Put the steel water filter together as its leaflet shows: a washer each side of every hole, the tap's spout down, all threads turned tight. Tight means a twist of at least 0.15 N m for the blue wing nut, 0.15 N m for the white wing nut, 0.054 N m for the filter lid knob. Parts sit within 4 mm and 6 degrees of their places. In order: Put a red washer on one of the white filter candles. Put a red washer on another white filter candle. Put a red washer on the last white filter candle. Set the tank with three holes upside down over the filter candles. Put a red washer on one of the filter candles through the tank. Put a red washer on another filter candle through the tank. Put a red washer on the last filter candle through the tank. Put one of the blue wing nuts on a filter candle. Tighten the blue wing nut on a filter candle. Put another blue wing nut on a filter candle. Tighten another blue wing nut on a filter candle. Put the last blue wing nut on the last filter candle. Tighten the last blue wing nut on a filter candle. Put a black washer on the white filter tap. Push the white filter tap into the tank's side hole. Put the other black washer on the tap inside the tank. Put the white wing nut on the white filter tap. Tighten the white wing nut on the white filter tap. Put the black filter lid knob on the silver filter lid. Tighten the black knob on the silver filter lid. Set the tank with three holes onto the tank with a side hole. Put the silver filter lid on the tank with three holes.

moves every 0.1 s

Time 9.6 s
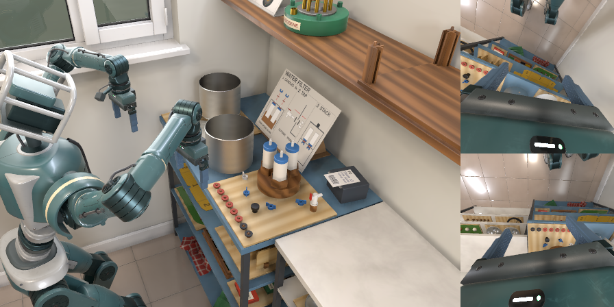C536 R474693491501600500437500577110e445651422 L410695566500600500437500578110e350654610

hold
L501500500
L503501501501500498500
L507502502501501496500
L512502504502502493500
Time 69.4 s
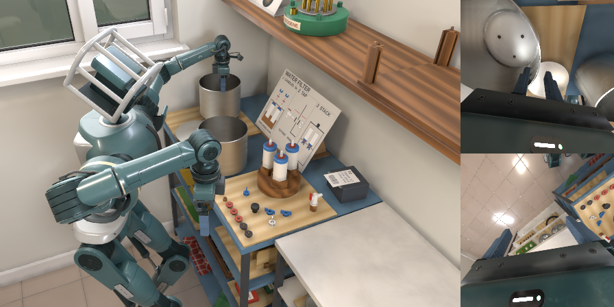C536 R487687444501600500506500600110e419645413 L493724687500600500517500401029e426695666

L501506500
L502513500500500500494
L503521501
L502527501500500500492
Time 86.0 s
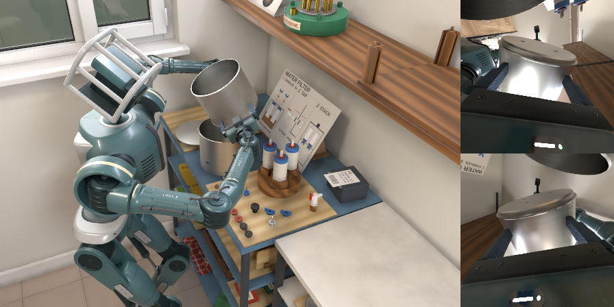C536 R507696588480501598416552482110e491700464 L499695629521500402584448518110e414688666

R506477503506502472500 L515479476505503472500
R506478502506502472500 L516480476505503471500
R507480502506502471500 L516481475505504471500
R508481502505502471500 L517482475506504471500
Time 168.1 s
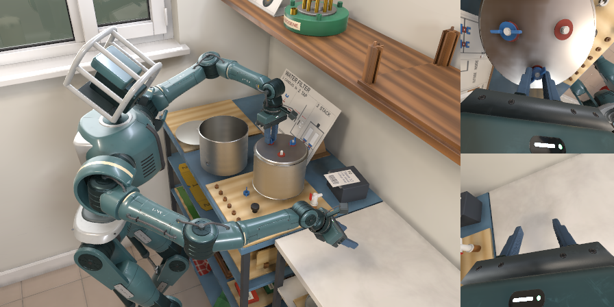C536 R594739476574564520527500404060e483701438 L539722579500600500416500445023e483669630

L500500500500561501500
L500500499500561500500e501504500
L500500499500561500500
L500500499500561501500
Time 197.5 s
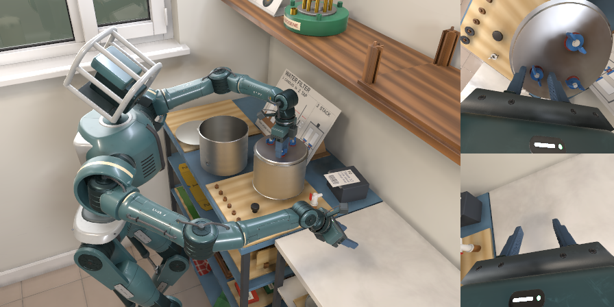C536 R594739476574564520527500404060e483701438 L548722561500600500554500584046e494676613

hold
hold
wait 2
L500500500500476500500
L500500500500451500500
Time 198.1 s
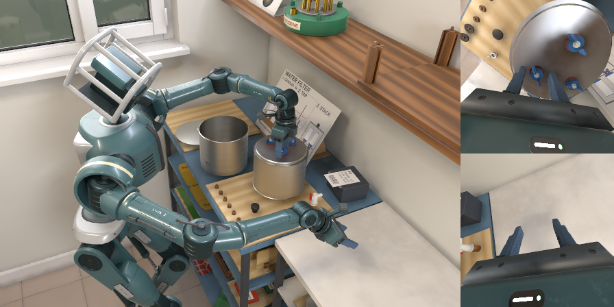C536 R594739476574564520527500404060e483701438 L548722561500600500543500590046e494676613

L500500500500440499500
L500500500500439499500
L500500500500439499500
L500500500500439500500e499493498
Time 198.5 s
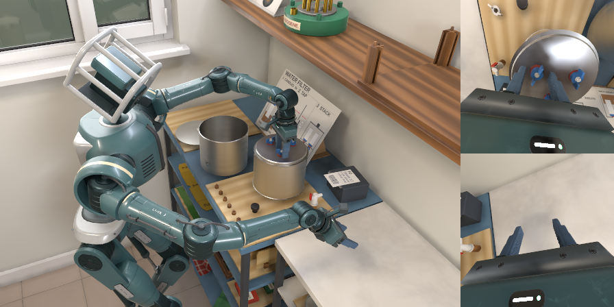C536 R594739476574564520527500404060e483701438 L548722561500600500458500591046e493675613

L500500500500440500500
L500500500500440499500
L500500500500440499500
L500500500500440499500
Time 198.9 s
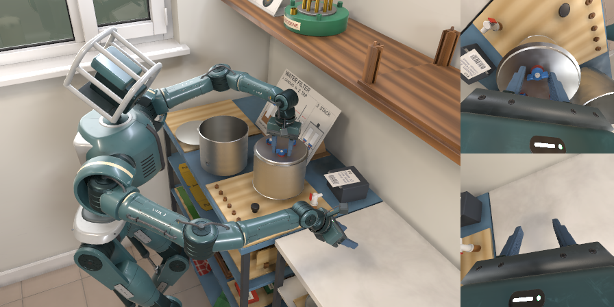C536 R594739476574564520527500404060e483701438 L548722561500600500404500526046e493673612

L500500500500439499500
L500500500500439499500e498493499
L500500500500440500500
L500500500500440500500
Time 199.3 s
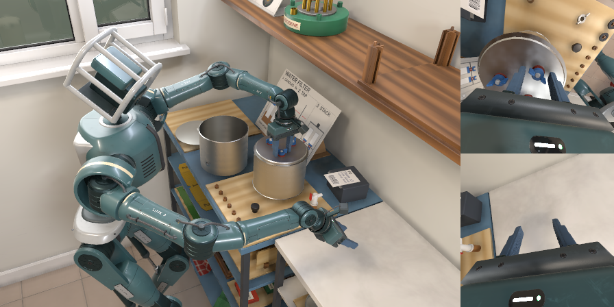C536 R594739476574564520527500404060e483701438 L548722561500600500412500452046e492670612

L500500500500439499500
L500499500500439499500e498492499
L500500500500439499500
L500500500500440500500
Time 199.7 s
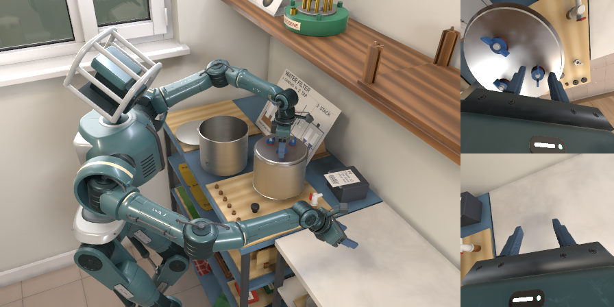C536 R594739476574564520527500404060e483701438 L548722561500600500492500400046e492668611

L500500500500440500500
L500500500500444500467
L500500500500464499500e498493498
L500500500500486500500
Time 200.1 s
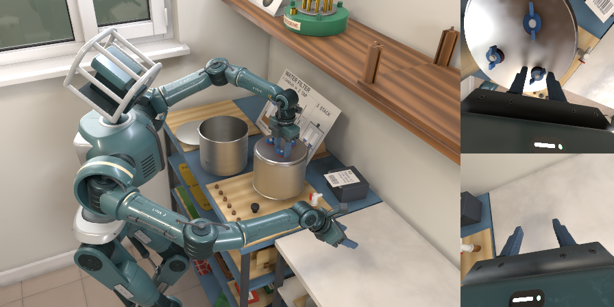C536 R594739476574564520527500404060e483701438 L548722561500600500558500419039e491666610

hold
L500501500500500500500
hold
L500500500500504500500
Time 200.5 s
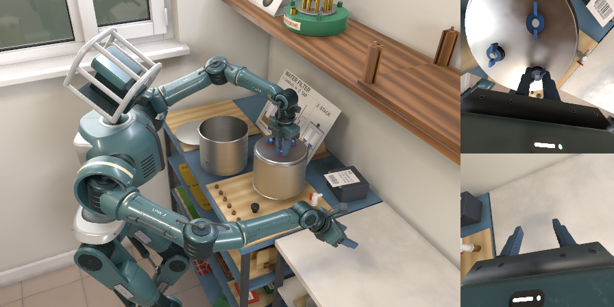C536 R594739476574564520527500404060e483701438 L548722561500600500563500422023e491665610

L500501500500524500500
L500501500500546500500
L500501500500558501500
L500501500500561501500
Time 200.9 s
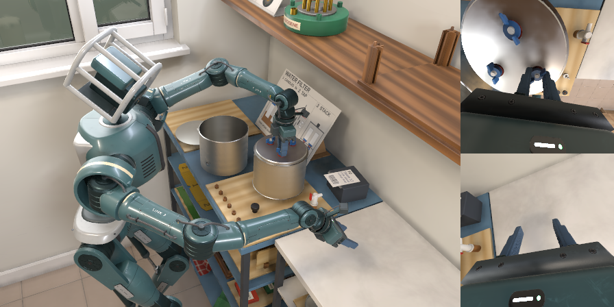C536 R594739476574564520527500404060e483701438 L548722560500600500513500401023e492667611

L500501501500561500500
L500501501500561500500
L500501501500560501500
L500501501500560501500e501503500
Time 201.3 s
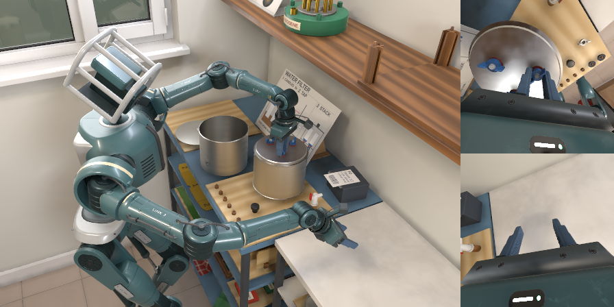C536 R594739476574564520527500404060e482701438 L548722560500600500432500427023e492671612

L500501501500560500500
L500501501500561500500
L501501501500561501500
L501501501500560501500
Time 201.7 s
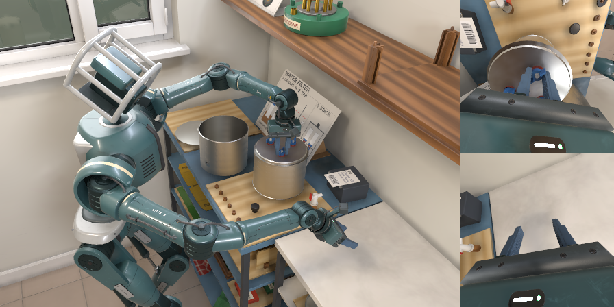C536 R593739476574564520527500404060e483701438 L547722560500600500400500506023e493672612

L501501501500560500500
L501501501500561500500
L501501501500561500500
L501501501500560500500
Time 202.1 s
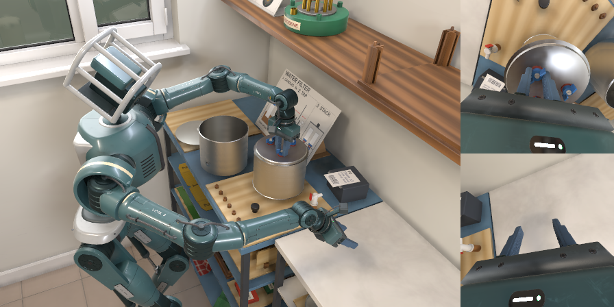C536 R593739476574564520527500404060e483701438 L547722560500600499441501581023e493675613

L501501501501560500500e501501499
L501501501501561500500
L501501500501561501500
L501501500500557501500
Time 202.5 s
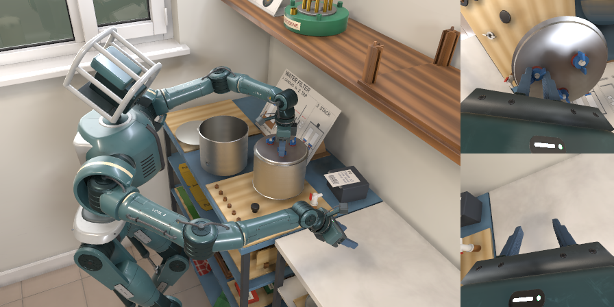C536 R593739476574564520527500404060e483701438 L547722561500600500513500599023e494676613

L501501500500536500500
L501501500500514500500
hold
hold
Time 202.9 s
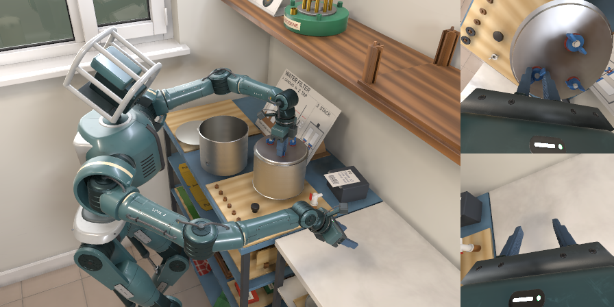C536 R593739476574564520527500404060e483701438 L547722561499600500553501585023e494677613

L501501500500500499523
hold
hold
hold
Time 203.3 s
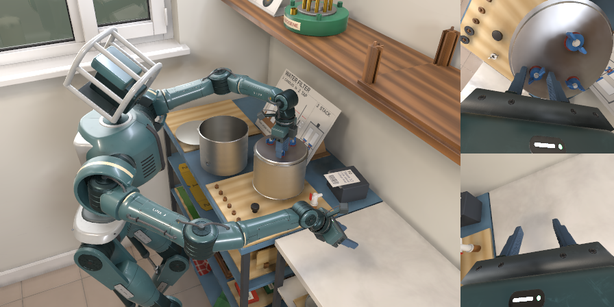C536 R594739476574564520527500404060e483701438 L548722561500600500553500585045e494677613

L500499499500496500500
L500499500500475500500
L500500500500452500500
L500500500500441500500e499494499
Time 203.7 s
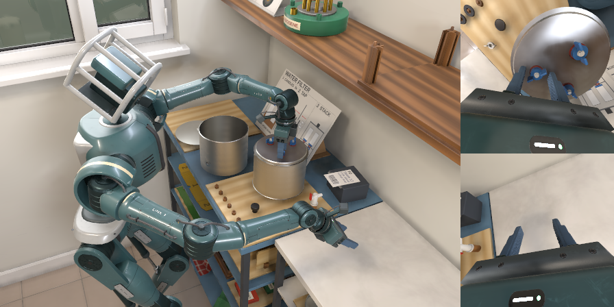C536 R594739476574564520527500404060e483701438 L548722561500600500521500598046e494677613

L500500500500439500500
L500499500500438499500
L500500500500438499500
L500500500500438500500
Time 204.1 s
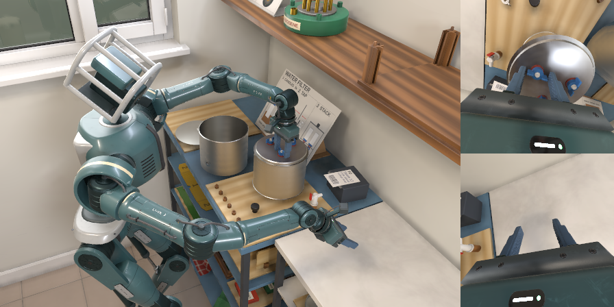C536 R594739476574564520527500404060e483701438 L548722561500600500438500578046e493675613

L500500500500438500500e499493498
L500500500500439499500
L500500500500439499500
L500500500500438500500
